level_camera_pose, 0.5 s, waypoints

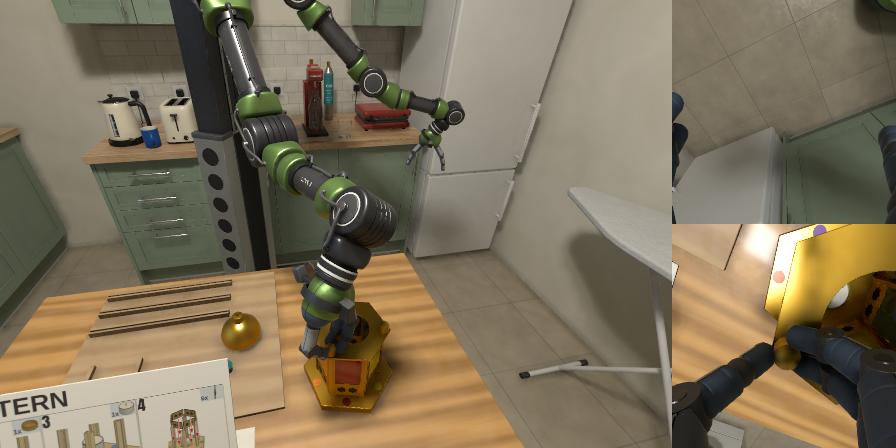R -7 464 338, 1 100 1, 70 -1 72, 9, tips 0 -14 144, 12 10 145, -12 13 146. L 395 530 1305, 0 100 0, -95 0 31, 126, tips 0 75 145, 12 -74 147, -12 -74 147. Base. Camera 1484, 1 54 84, 100 -1 0
R498616334501600501570499572009t500500500i500500500m500500500 L599633576500600500405500531126t500500500i500500500m500500500 B500500500

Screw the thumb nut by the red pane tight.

R498616335500600500596500472000t500506498i500497499m500494498
